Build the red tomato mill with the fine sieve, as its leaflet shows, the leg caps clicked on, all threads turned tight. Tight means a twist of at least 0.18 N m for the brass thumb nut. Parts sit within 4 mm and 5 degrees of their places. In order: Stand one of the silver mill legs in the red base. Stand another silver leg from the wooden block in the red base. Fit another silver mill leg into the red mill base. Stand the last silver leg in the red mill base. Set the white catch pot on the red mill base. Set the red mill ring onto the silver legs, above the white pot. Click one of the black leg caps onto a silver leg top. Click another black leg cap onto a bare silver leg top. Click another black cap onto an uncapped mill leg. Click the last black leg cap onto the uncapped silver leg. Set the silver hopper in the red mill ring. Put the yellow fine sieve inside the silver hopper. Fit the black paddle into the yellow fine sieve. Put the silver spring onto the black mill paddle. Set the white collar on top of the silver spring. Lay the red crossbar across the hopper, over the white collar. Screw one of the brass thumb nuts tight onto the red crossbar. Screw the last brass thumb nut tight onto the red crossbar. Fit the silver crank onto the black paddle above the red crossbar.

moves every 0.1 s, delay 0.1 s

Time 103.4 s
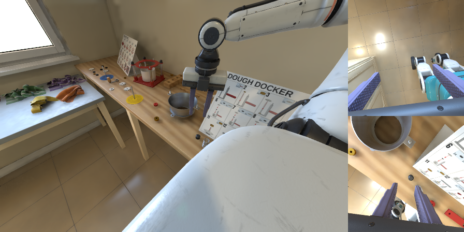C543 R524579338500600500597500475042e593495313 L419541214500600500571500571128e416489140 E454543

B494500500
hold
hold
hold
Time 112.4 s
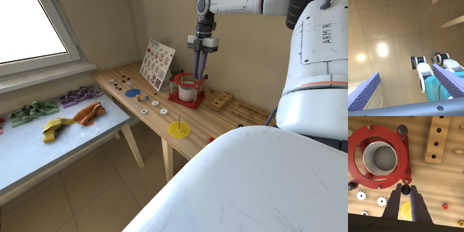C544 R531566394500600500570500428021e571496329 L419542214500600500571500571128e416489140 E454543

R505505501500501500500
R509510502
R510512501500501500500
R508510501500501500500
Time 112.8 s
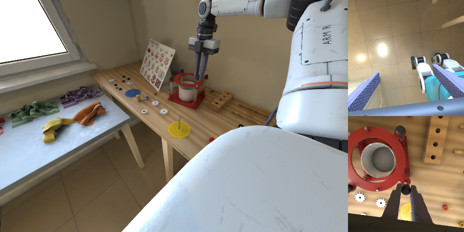C543 R534569394500600500569500428021e573498329 L419542214500600500571500571128e416489141 E454543

R505505501
hold
R500500500
hold
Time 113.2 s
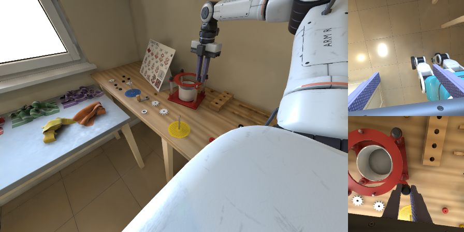C543 R536571394500600500569500427021e574498330 L419542214500600500571500571128e416489141 E454543

R499501500
R495507500
R491513501
R493513501
R497510500
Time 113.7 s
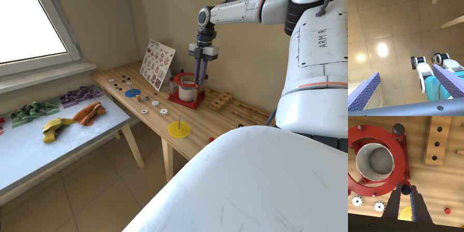C543 R533575394500600500569500427021e572499331 L419542214500600500571500571128e416489141 E454543

R499509500
R500509500
R500509500
R500510500
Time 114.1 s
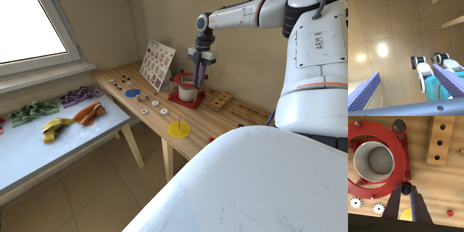C543 R533579395500600500569500427021e572501332 L419542214500600500571500571128e416489141 E454543

R500511500
R501515500
hold
R502515500
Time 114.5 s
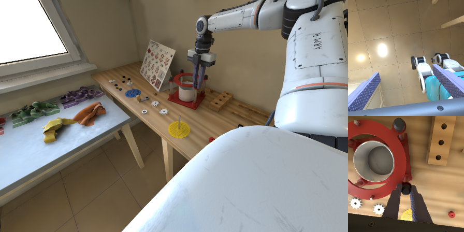C543 R532579395500600501569501427021e572501333 L419542214500600500571500571128e416489141 E454543

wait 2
R501508500499500500500
R500501500500500500521
R500500500
hold
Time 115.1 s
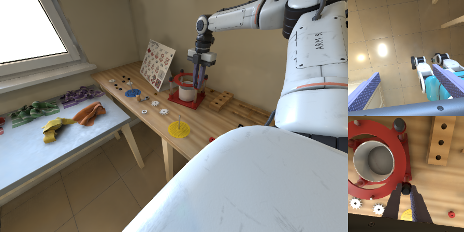C544 R532579394500600501569501427021e573500331 L419542214500600500571500571128e416489141 E454543

hold
hold
hold
R500497500
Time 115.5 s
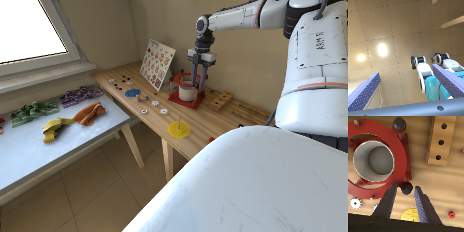C543 R533579394500600501569501427042e573501331 L419542214500600500571500571128e416489141 E454543

R501484499499503499500
R504472496498507499496
R518476481497513498500
R535488466495519496494e529491479
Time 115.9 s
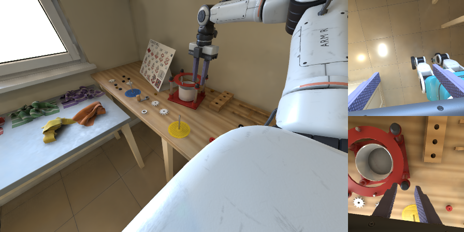C543 R536570391502600498560498420042e575497328 L419542214500600500571500571128e416489141 E454543

R544499458494521496500e537496475
R546507455493521497497e540502473
R546510455493521497500e538502470
R546510454493521497497e532497466
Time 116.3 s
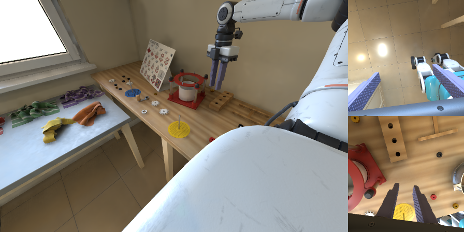C543 R555572372504599489532488406034e592497316 L419542214500600500571500571128e416489141 E454543

R546510453493520498500e526491462
R546510453493520498500e520489461
R546509454492521499500e516489461
R545509455492521500496e512490462
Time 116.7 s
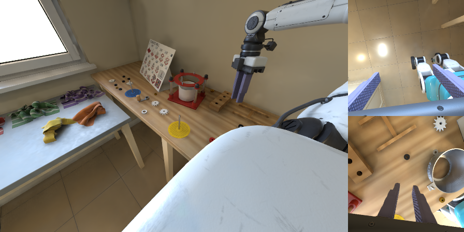C543 R575576351500598479501479402031e602493298 L419542214500600500571500571128e416489141 E454543

R542510458493519500500e514498464
R536512463494517500500e516507470
R525518475496511500500e511507482
R514522486498505499500e505505495
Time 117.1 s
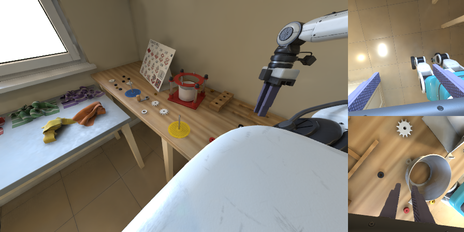C543 R590582336492596472478471407027e608494285 L419542214500600500571500571128e416489141 E454543

R506515495499502499500
hold
hold
hold
R499512494
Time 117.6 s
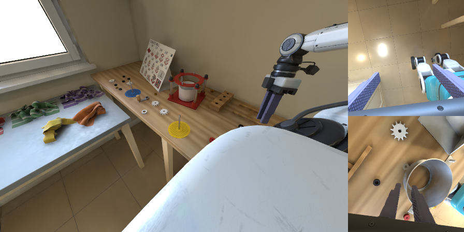C543 R592586335492595471476470408027e609495285 L419542214500600500571500571128e416489141 E454543

R498524489
R498527489
R498525492
R499520494
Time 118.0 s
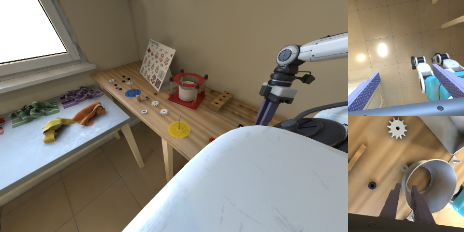C543 R591596330492595471476470408027e610497285 L419542214500600500571500571128e416489141 E454543

R499514496
R499507498
hold
hold
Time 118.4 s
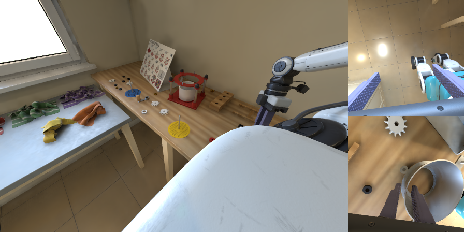C543 R590601329492595471476470408027e610498286 L419542214500600500571500571128e416489141 E454543

R501499500499500500473
hold
R500500500
hold
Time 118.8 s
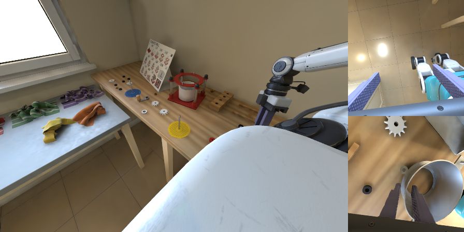C543 R591601329492595470476469408027e610498286 L419542214500600500571500571128e416489141 E454543

hold
hold
hold
hold
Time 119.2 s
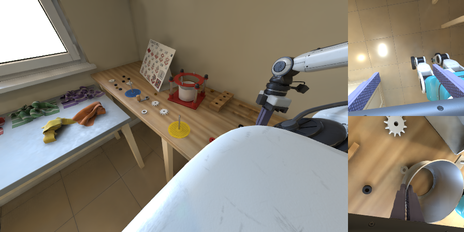C543 R591601329492595470476469408004e610498286 L419542214500600500571500571128e416489141 E454543

hold
hold
R501500500
hold
R501500499501499500500
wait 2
R500489501500494500500
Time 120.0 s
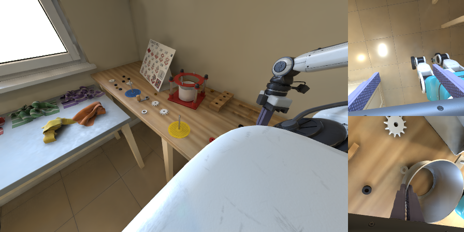C543 R591601329493595471476470408004e610497286 L419542214500600500571500571128e416489141 E454543

R499477502500488500500
R494471506500480500500
R488471512499473500500
R483476519498470500500
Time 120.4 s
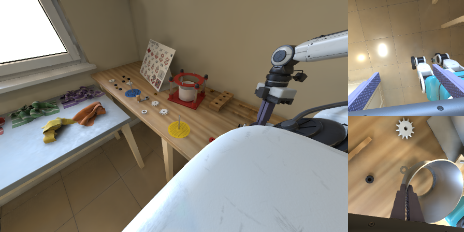C543 R588589332502596471505471405004e609496286 L419542214500600500571500571128e416489141 E454543

R479481524499470500500
R477483526499470501500
R477483526499471501500
R476484526500471500500
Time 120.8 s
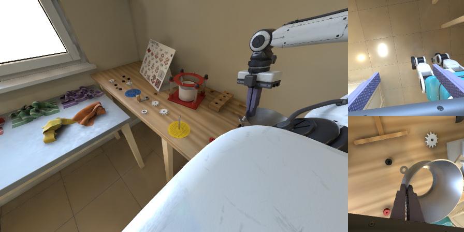C543 R579582343516595474548470417004e606499298 L419542214500600500571500571128e416489141 E454543

R476484527500470500500
R476483527499470500500
R476483527500470500500e483502525
R476483528500470500500e476487519
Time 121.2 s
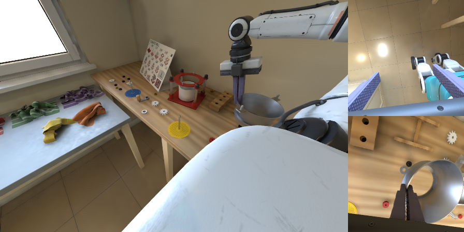C544 R568575355526595484580470448004e601503311 L419542214500600500571500571128e416489140 E454543

R475483528500470500500e476487518
R474483528500470500500e479494518
R475483528500470500500e480495515
R474483528500470500500e479492513
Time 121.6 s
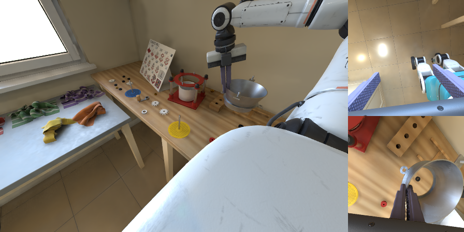C544 R557567368530595497595470490004e591499318 L419542214500600500571500571128e416489140 E454543

R474482528501470500500e478490511
R473482528501470500500
R473482528500470499500
R473482528500470499500
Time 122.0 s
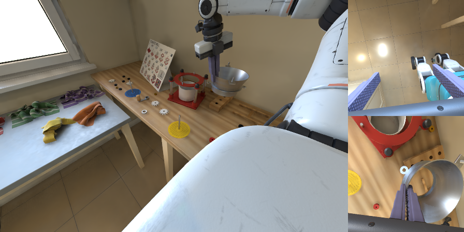C543 R546560381528595510589470534004e582496323 L419542214500600500571500571128e416489140 E454543

R473482528501469499500
R473482528501469500500
R474483527501470500500
R475487525501470499500
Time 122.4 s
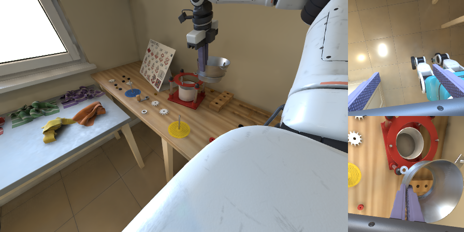C543 R534553393519596522564471572004e574494326 L419542214500600500571500571128e416489140 E454543

R477492522502470499500
R480500518502470500500
R485508514501470500500
R490517509501472499500
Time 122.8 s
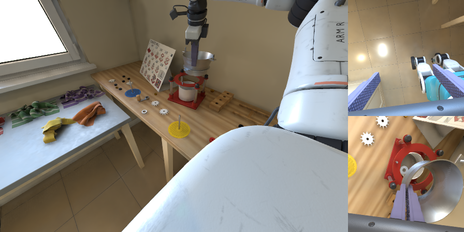C543 R525553401507596529524470592004e573497329 L419542214500600500571500571128e416489141 E454543

R494520505501476500500
R496513502501486500500
R499503500
hold
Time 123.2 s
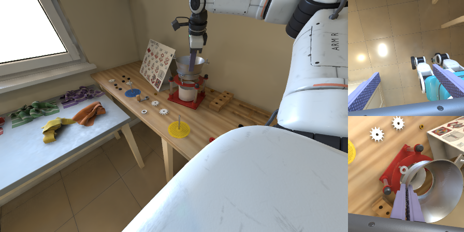C544 R523560403501595530502470595004e576501330 L419542214500600500571500571128e416489140 E454543

R500498499501500500500
R500500500
R500506500502501500500
R501512500503502500500
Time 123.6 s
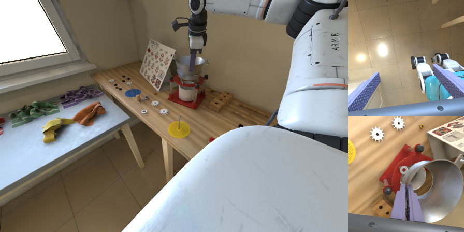C544 R523561403501595530503470595004e576501330 L419542214500600500571500571128e416489140 E454543

R501514500
R500514500501501501500
R500510500
R500505500
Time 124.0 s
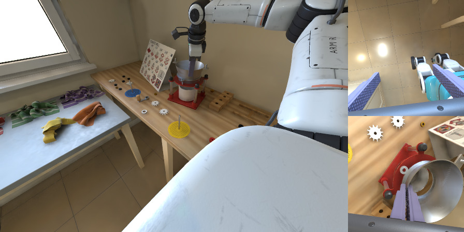C544 R523567403501595531504469595004e578504330 L419542214500600500571500571128e416489140 E454543

R500503500
R500503500
R500502500
R500501500
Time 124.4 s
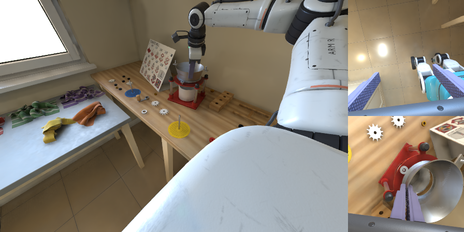C544 R523569403501595531505469595004e578504331 L419542214500600500571500571128e416489140 E454543

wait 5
R499498500
hold
hold
hold
R500502500
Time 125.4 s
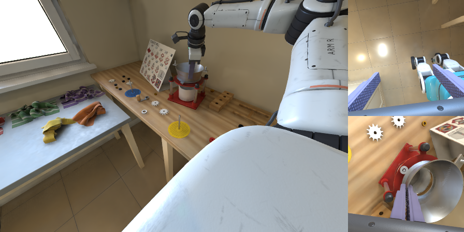C544 R523570403501595531505469595004e578504331 L419542214500600500571500571128e416489140 E454543

R500505500
R500505500
R500503500
hold
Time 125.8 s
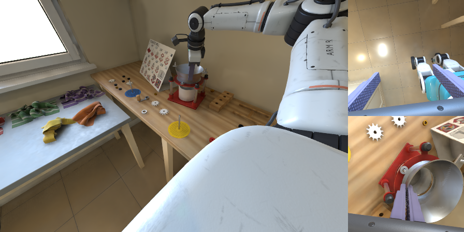C544 R523572403501595531505469595004e578505331 L419542214500600500571500571128e416489140 E454543

hold
hold
R500499500500500500521
hold
hold
